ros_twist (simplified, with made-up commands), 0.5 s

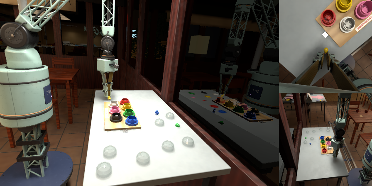R 522 -35 32, 0 0 -100, -77 -63 0, 11. Base. Camera 482 -1079 385, 24 92 -31, 97 -23 7

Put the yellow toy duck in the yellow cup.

twist: {linear: {x: 0.031, y: -0.060, z: 0.094}, angular: {x: 0.04, y: 0.02, z: 0.00}}
gripper: {position: 0.009}
cmd_vel: {linear: {x: 0.000, y: 0.000}, angular: {z: 0.000}}
